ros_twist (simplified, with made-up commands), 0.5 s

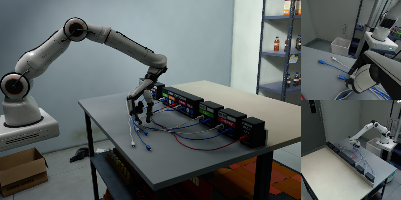R 509 -325 59, -7 -37 -93, -95 31 -5, 7, tips 21 46 177, 22 87 178, 9 61 105, -14 57 94, -31 55 85. Base. Camera -146 -1286 492, 56 78 -28, 80 -60 -4

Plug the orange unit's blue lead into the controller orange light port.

twist: {linear: {x: -0.003, y: -0.008, z: -0.010}, angular: {x: 0.00, y: 0.00, z: 0.00}}
gripper: {position: 0.007}
thumb: {thumb_x: 0.000, thumb_y: 0.000, thumb_z: 0.000}
index: {index_x: 0.000, index_y: 0.000, index_z: 0.000}
middle: {middle_x: 0.000, middle_y: 0.000, middle_z: 0.000}
ring: {ring_x: 0.000, ring_y: 0.000, ring_z: 0.000}
little: {little_x: 0.000, little_y: 0.000, little_z: 0.000}
cmd_vel: {linear: {x: 0.000, y: 0.000}, angular: {z: 0.000}}
